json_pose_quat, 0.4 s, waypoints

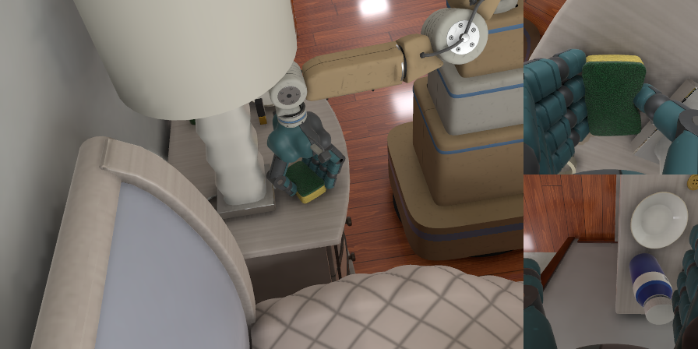R 634 8 178, 0 0 -100, 0 100 0, 156, tips 0 -96 181, 43 93 184, 14 93 184, -14 93 184, -43 93 184. L 557 437 32, -1 0 -100, 87 49 0, 48, tips 0 38 181, 43 -36 184, 14 -36 184, -14 -36 184, -43 -36 184. Camera 537 1290 947, 9 -69 -72, -98 6 -18
{"right": {"position": [0.634, 0.008, 0.178], "rotation": [0.001, -0.001, -1.000, 0.001], "gripper": 0.156, "thumb": [0.000, -0.096, 0.181], "index": [0.043, 0.093, 0.184], "middle": [0.014, 0.093, 0.184], "ring": [-0.014, 0.093, 0.184], "little": [-0.043, 0.093, 0.184]}, "left": {"position": [0.557, 0.437, 0.032], "rotation": [0.003, -0.505, -0.863, 0.001], "gripper": 0.048, "thumb": [0.000, 0.038, 0.181], "index": [0.043, -0.036, 0.184], "middle": [0.014, -0.036, 0.184], "ring": [-0.014, -0.036, 0.184], "little": [-0.043, -0.036, 0.184]}}

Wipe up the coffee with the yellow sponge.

{"left": {"position": [0.563, 0.483, 0.039], "rotation": [0.006, -0.629, -0.778, -0.002], "gripper": 0.033, "thumb": [0.000, 0.034, 0.180], "index": [0.043, -0.034, 0.183], "middle": [0.014, -0.034, 0.183], "ring": [-0.014, -0.034, 0.183], "little": [-0.043, -0.034, 0.183]}}
